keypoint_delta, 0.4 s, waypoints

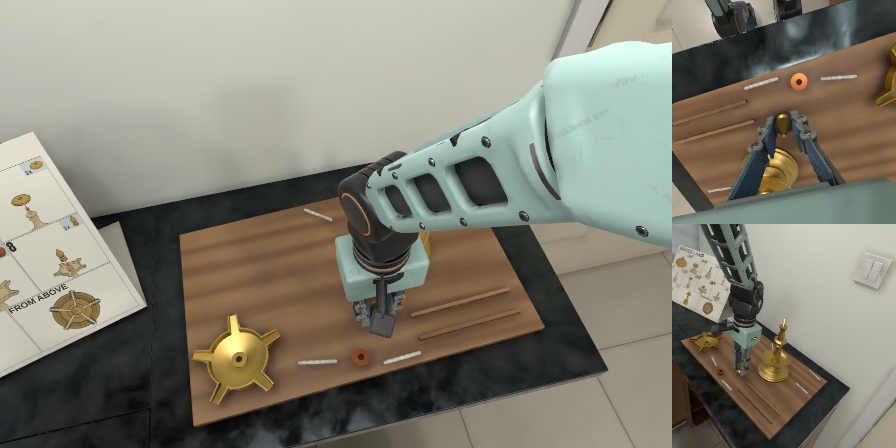R 28 612 250, 0 100 1, -97 0 -23, 25. Base. Camera 657, -4 83 55, 100 5 0

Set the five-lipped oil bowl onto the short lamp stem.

R500501500520500505481500495 B500500500
